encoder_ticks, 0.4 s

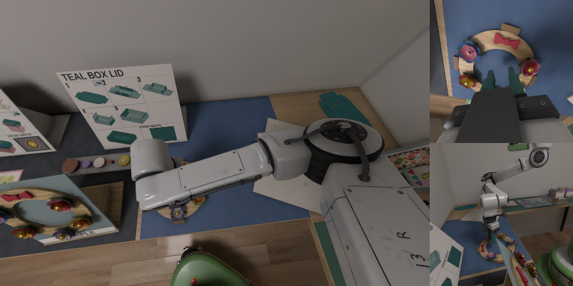R joints -9 71 -111 120 63 -82 73, 511 387 59, 0 0 -100, 88 -48 0, 31. Torso joints 479. Base. Head 29 66. Camera 495 224 575, 36 20 -91, 48 -88 0
1951,2856,781,3417,2761,1112,2880,31,479,0,0,2048,2372,2797

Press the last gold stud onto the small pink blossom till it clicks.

2139,2881,699,3539,2711,1123,2866,25,480,0,0,2048,2372,2797
